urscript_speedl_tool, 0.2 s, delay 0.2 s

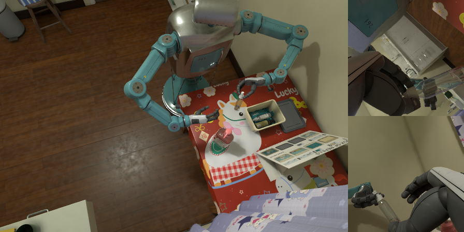R 237 1094 485, 72 21 66, 66 -50 -57, 49, tips 15 15 124, 21 78 125, 4 78 125. L 402 1066 563, -60 16 -78, 77 -13 -62, 17, tips 16 -27 124, 20 -61 125, 4 -59 125. Base. Camera 2061, 3 93 38, 100 -3 0

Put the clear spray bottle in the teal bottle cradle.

speedl(in_tool([0.032, -0.040, -0.063, -0.53, -0.33, -0.24]), a=5) # right
rq_move(126) # right
set_thumb([0.000, 0.000, 0.000]) # right
set_index([0.000, 0.000, 0.000]) # right
set_middle([0.000, 0.000, 0.000]) # right
speedl(in_tool([0.048, 0.072, -0.040, -0.51, 0.17, -0.47]), a=5) # left
rq_move(250) # left
set_thumb([0.000, 0.000, 0.000]) # left
set_index([0.000, 0.000, 0.000]) # left
set_middle([0.000, 0.000, 0.000]) # left
set_base([0.000, 0.000, 0.00])
